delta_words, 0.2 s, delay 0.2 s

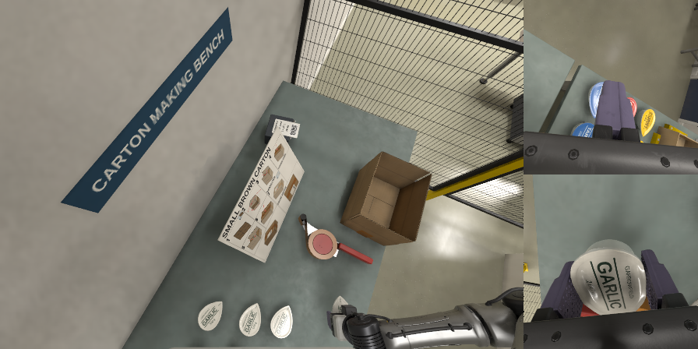R 245 780 -172, 0 100 0, -100 0 -1, 62. L 82 668 -576, 58 68 -45, -14 -46 -88, 0. Base. Head 0 69. Camera 1765, 0 93 36, 100 0 0

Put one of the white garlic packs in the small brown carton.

R right 55 up 50 away 91 cw 7 close 1 L right 0 open 1 B500500500
